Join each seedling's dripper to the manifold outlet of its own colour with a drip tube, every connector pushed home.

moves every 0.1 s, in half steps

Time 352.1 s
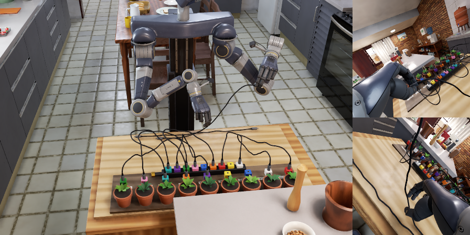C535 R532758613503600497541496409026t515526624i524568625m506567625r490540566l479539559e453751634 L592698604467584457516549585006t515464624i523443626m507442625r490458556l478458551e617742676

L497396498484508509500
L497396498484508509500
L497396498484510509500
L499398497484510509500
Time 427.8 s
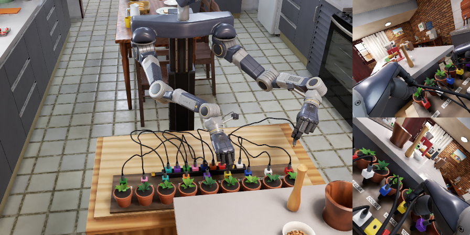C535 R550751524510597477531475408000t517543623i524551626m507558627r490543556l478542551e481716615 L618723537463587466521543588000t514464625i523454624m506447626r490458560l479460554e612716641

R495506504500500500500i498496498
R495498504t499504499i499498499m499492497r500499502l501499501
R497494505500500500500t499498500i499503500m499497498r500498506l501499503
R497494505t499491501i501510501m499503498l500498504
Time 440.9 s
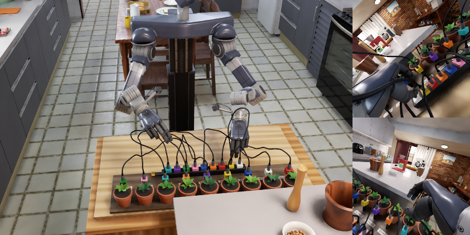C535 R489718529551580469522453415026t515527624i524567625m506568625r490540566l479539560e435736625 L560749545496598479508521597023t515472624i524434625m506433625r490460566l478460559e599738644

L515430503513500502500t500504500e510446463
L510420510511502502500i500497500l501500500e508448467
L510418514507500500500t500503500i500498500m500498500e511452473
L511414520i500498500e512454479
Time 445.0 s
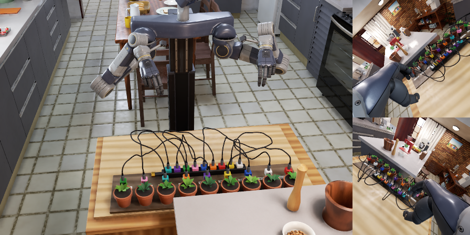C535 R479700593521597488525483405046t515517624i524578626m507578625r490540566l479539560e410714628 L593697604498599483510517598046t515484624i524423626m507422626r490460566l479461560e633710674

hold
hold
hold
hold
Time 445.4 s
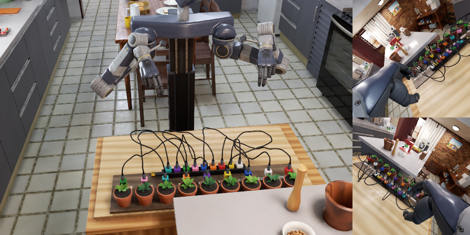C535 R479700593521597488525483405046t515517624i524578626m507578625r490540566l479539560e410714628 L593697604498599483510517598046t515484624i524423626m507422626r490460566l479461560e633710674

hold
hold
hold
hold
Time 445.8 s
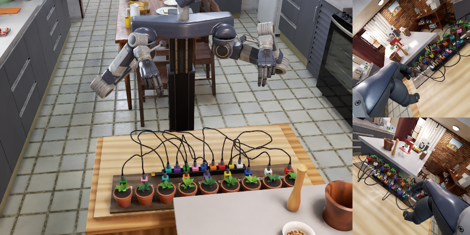C535 R479700593521597488525483405046t515517624i524578625m507578625r490540566l479539560e410714628 L593697604498599483510517598046t515484624i524423626m507422626r490460566l479461560e633710674

hold
hold
hold
hold
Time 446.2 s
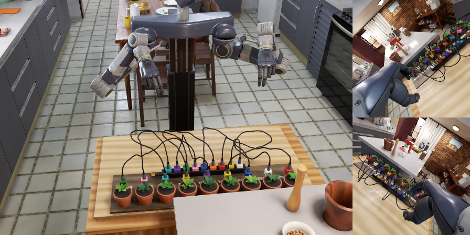C535 R479700593521597488525483405046t515517624i524578626m507578625r490540566l479539560e410714628 L593697604498599483510517598046t515484624i524423626m507422626r490460566l479461560e633710674

done
